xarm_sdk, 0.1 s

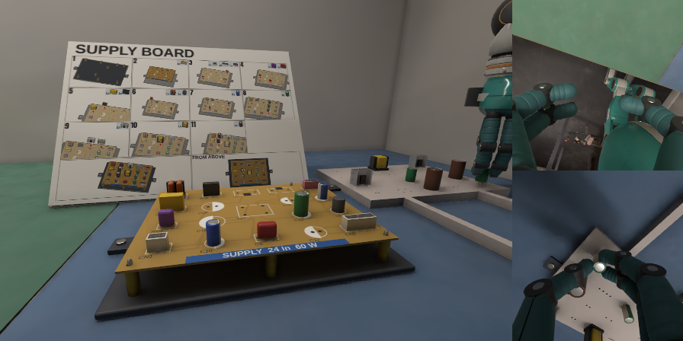R 499 -493 49, 0 0 -100, -71 71 0, 6, tips 0 -13 145, 12 10 147, -12 12 147. L 272 326 202, 0 1 -100, 28 -96 -1, 43, tips 0 31 130, 12 -29 130, -12 -29 131. Base. Head -11 15. Camera 186 -18 148, 95 -19 -26, -19 -98 0
right.set_servo_cartesian([499.0, -492.7, 48.8, -179.9, 0.0, -135.0])
right.set_gripper_position(44)
right.move_thumb(0.0, -12.8, 145.0)
right.move_index(11.5, 9.6, 146.6)
right.move_middle(-11.5, 11.8, 146.6)
left.set_servo_cartesian([272.1, 326.1, 202.3, -179.7, -0.1, 16.0])
left.set_gripper_position(291)
left.move_thumb(0.0, 31.0, 129.8)
left.move_index(11.5, -29.3, 130.5)
left.move_middle(-11.5, -29.4, 130.5)
base.move(0.0, 0.0, 0.0)
head.move(-11.2, 15.1)

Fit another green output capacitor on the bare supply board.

right.set_servo_cartesian([498.7, -489.1, 76.3, -179.9, 0.0, -133.8])
right.set_gripper_position(0)
right.move_thumb(0.0, -7.8, 143.1)
right.move_index(11.5, 6.6, 145.3)
right.move_middle(-11.5, 8.1, 145.1)
left.set_servo_cartesian([271.9, 326.2, 202.3, -179.7, -0.1, 16.0])
left.set_gripper_position(290)
left.move_thumb(0.0, 30.9, 129.8)
left.move_index(11.5, -28.9, 130.4)
left.move_middle(-11.5, -29.1, 130.8)
head.move(-11.4, 15.2)
